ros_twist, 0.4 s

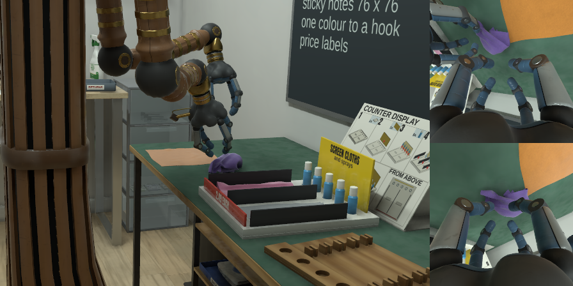R 461 205 88, 38 17 -91, 85 33 42, 50, tips 0 -35 179, 35 0 179, 0 35 179, -34 0 179. L 535 330 185, 13 -33 -93, -50 79 -35, 49, tips 0 35 179, 35 0 179, 0 -34 179, -34 0 179. Base. Camera -238 -1598 548, 35 91 -23, 94 -35 4

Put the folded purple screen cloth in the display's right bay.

right_twist: {linear: {x: -0.012, y: 0.039, z: -0.033}, angular: {x: -0.26, y: -0.03, z: -0.18}}
right_gripper: {position: 0.050}
right_thumb: {thumb_x: 0.000, thumb_y: 0.000, thumb_z: 0.000}
right_index: {index_x: 0.000, index_y: 0.000, index_z: 0.000}
right_middle: {middle_x: 0.000, middle_y: 0.000, middle_z: 0.000}
right_ring: {ring_x: 0.000, ring_y: 0.000, ring_z: 0.000}
left_twist: {linear: {x: -0.007, y: 0.030, z: -0.084}, angular: {x: -0.08, y: -0.05, z: -0.59}}
left_gripper: {position: 0.049}
left_thumb: {thumb_x: 0.000, thumb_y: 0.000, thumb_z: 0.000}
left_index: {index_x: 0.000, index_y: 0.000, index_z: 0.000}
left_middle: {middle_x: 0.000, middle_y: 0.000, middle_z: 0.000}
left_ring: {ring_x: 0.000, ring_y: 0.000, ring_z: 0.000}
cmd_vel: {linear: {x: 0.000, y: 0.000}, angular: {z: 0.000}}
